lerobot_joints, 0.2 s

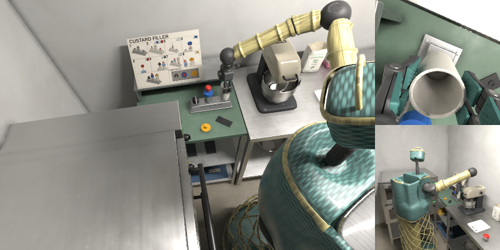R joints 119 38 46 105 108 61 165, 739 -201 155, 0 0 -100, -93 38 0, 57. Torso joints 778. Base. Camera 18 475 1213, 49 -26 -83, -57 -82 -8
{"j1.pos": 118.8, "j2.pos": 37.9, "j3.pos": 45.8, "j4.pos": 104.6, "j5.pos": 107.7, "j6.pos": 61.2, "j7.pos": 165.5, "grip.pos": 51, "t1.pos": 777.8, "forward.pos": 0.0, "left.pos": 0.0, "turn_left.pos": 0.0}

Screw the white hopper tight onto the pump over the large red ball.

{"j1.pos": 118.7, "j2.pos": 37.9, "j3.pos": 45.8, "j4.pos": 104.6, "j5.pos": 107.7, "j6.pos": 61.2, "j7.pos": 165.5, "grip.pos": 62, "t1.pos": 777.7, "forward.pos": 0.0, "left.pos": 0.0, "turn_left.pos": 0.0}
